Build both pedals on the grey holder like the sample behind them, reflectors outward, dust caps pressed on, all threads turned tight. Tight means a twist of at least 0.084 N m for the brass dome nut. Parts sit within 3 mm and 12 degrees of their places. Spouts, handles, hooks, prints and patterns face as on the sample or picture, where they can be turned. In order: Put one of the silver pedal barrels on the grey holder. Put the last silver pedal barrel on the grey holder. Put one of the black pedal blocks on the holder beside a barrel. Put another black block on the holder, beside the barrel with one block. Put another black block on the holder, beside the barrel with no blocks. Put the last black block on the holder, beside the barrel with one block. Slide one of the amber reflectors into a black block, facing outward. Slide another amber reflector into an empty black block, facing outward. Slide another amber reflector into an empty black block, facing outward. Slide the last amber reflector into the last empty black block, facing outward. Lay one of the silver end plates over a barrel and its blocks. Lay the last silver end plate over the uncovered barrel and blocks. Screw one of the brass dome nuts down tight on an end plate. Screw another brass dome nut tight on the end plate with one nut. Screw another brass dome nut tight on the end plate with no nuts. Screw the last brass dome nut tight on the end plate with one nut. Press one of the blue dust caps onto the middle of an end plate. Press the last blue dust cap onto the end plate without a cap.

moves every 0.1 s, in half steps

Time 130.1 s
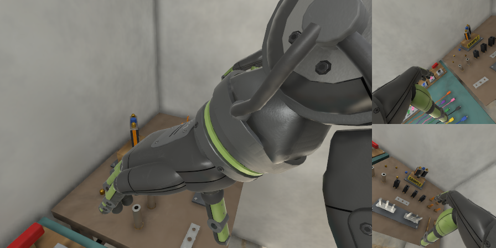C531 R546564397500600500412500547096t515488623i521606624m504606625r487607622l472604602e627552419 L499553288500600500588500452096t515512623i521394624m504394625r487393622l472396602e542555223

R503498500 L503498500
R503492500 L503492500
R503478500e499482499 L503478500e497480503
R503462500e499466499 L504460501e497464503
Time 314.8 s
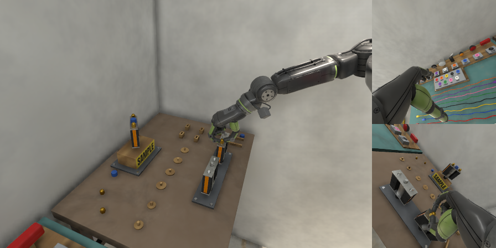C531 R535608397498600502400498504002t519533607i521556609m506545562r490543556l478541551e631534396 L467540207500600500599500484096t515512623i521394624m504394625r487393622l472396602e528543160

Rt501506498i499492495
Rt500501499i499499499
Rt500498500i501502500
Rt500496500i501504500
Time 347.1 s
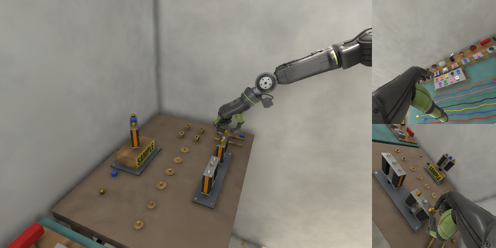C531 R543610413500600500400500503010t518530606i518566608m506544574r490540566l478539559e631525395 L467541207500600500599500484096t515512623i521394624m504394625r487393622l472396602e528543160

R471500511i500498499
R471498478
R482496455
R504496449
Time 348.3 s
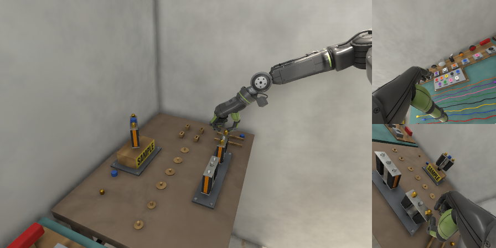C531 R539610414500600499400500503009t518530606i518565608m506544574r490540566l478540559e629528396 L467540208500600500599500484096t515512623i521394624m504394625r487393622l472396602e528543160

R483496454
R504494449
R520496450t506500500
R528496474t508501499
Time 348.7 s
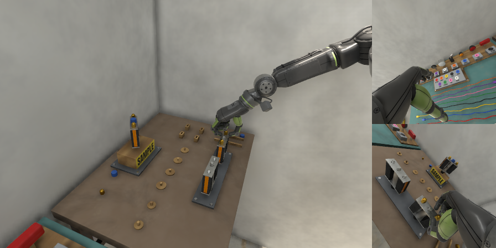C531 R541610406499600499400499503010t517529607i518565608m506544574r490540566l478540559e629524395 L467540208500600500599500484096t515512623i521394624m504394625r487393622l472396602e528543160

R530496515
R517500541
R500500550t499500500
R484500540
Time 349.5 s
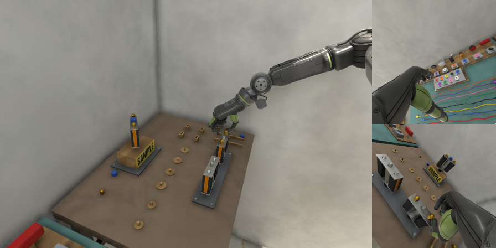C531 R539610411500600500400500503010t510529607i518565608m506544574r490540566l478540559e628527396 L467540208500600500599500484096t515512623i521394624m504394625r487393622l472396602e528543160

R520496450
R528496477t508501499
R530496515
R517500541t500501500
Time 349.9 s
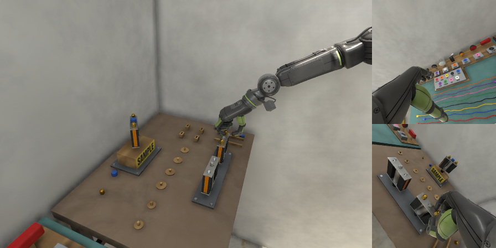C531 R543609407499600500400499503010t518529606i518565608m506544574r490540566l478540559e631524394 L467541207500600500599500484096t515512623i521394624m504394625r487393622l472396602e529543160

R500500550t499500500
R486500541
R471500511
R472498477
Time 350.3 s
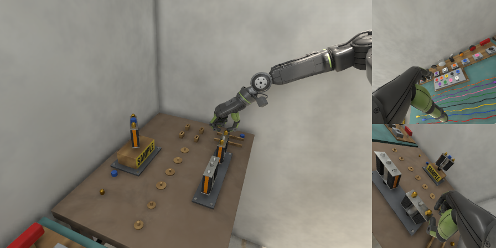C531 R539610414500600499400500503010t518529606i518565608m506544574r490540566l478540559e629528396 L467540208500600500599500484096t515512623i521394624m504394625r487393622l472396602e528543160

R485494455
R504494449
R518496451t506501499
R526496478t507502498
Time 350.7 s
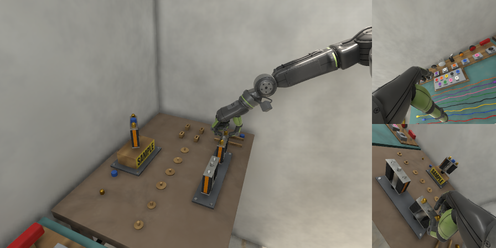C531 R541609406499600499400499503010t517529606i518565608m506544574r490540566l478540559e630525395 L467540207500600500599500484096t515512623i521394624m504394625r487393622l472396602e529543160

R532498516t502501499
R518500542
R500500550t499500500
R485500539
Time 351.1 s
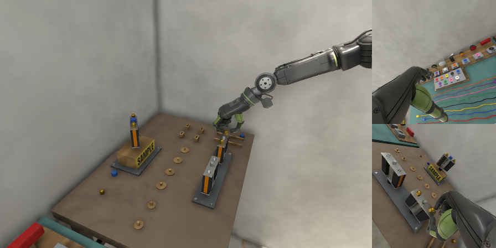C531 R543610412500600500400500503010t518530606i518566608m506544574r490540566l478540559e631527395 L467541207500600500599500484096t515512623i521394624m504394625r487393622l472396602e528543160

R471498511
R473496480
R485496455
R504496449
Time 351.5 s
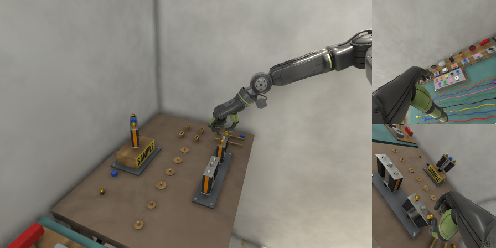C531 R539610411500600500400500503010t510529606i518565608m506544574r490540566l478540559e629527396 L467540208500600500599500484096t515512623i521394624m504394625r487393622l472396602e528543160

R518498449t506500500
R526496472
R531496513
R518498542
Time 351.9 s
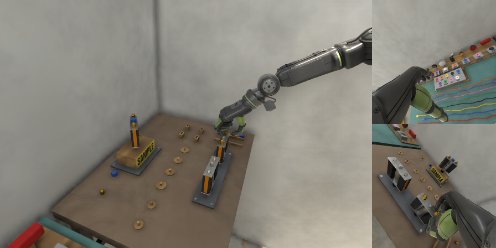C531 R543609408500600499400500503010t518529606i518565608m506544574r490540566l478540559e632524394 L467541207500600500599500484096t515512623i521394624m504394625r487393622l472396602e529543160

R503500549
R500500541
hold
R503498500
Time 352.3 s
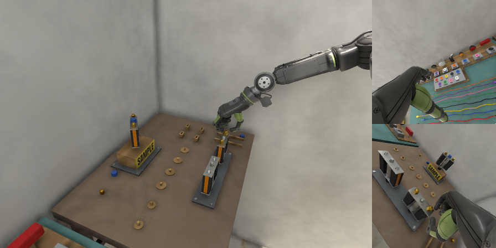C531 R543610414500600499400500503010t518529606i518565608m506544574r490540566l478540559e631527395 L467540208500600500599500484096t515512623i521394624m504394625r487393622l472396602e528543160

hold
R500496497
R484496499
R472498495
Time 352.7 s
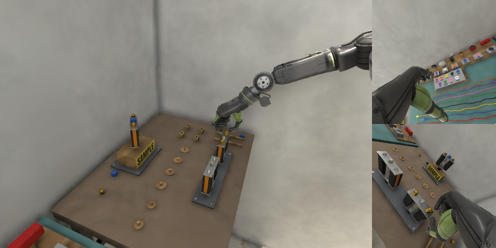C531 R541610414499600499400500503010t518529606i518565608m506544574r490540566l478540559e631528395 L467540207500600500599500484096t515512623i521394624m504394625r487393622l472396602e528543160

R472498477
R485496458
R503496450t501500500
R517498450
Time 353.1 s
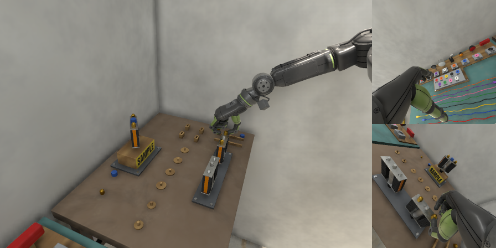C531 R540610407500600499400500503011t515528607i518565608m506544574r490540566l478540559e629527396 L467540208500600500599500484096t515512623i521394624m504394625r487393622l472396602e528543160

R526496478t506502499
R531496513t502501499
R518498539t500501500
R500500550t499500500
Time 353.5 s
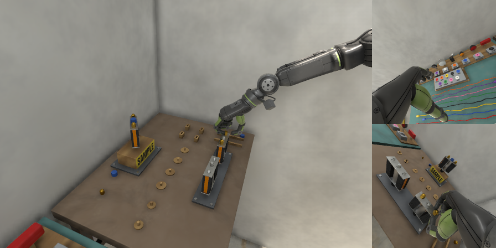C531 R543609410499600500400499503010t518530606i518566608m506544574r490540566l478540559e632526394 L467541207500600500599500484096t515512623i521394624m504394625r487393622l472396602e528543160

R484500543
R471500511
R474498478
R485496455
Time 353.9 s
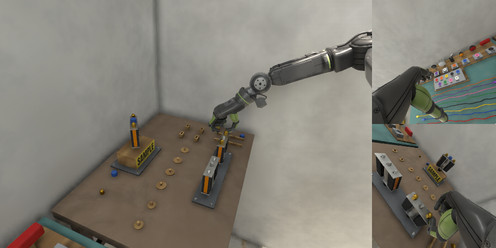C531 R538610412500600500400500503010t515529606i518565608m506544574r490540566l478540559e629529396 L467540208500600500599500484096t515512623i521394624m504394625r487393622l472396602e528543160

R504494449
R518496449t506500500
R526496475t508501499
R530498515t502501499
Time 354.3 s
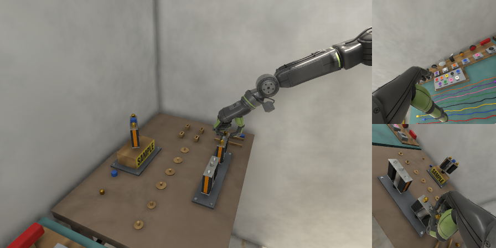C531 R542609405500600500400500503010t518529607i518565608m506544574r490540566l478540559e631525395 L467541207500600500599500484096t515512623i521394624m504394625r487393622l472396602e529543160

R518500542
R500500550t499500500
R486500541
R472500512
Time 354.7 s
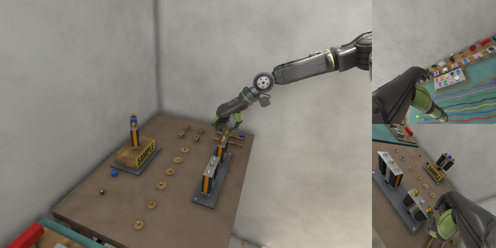C531 R541610414499600499400499503010t518529606i518565608m506544574r490540566l478540559e631528395 L467540208500600500599500484096t515512623i521394624m504394625r487393622l472396602e528543160

R473496480
R483494454
R504494449
R518498449
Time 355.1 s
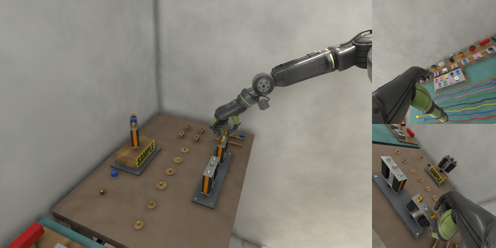C531 R540610407500600499400500503011t515528607i518565608m506544574r490540566l478540559e630527396 L467540208500600500599500484096t515512623i521394624m504394625r487393622l472396602e528543160

R526496478t507502499
R530496515t502501499
R518498542t500500499
R501500548t499500500
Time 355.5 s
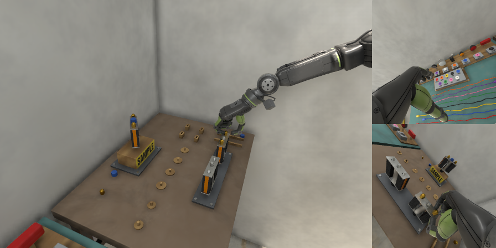C531 R543609409499600499400499503010t519530606i518566608m506544574r490540566l478540559e632526394 L467541207500600500599500484096t515512623i521394624m504394625r487393622l472396602e528543160

R486500541
R471500511
R471498478
R483496454
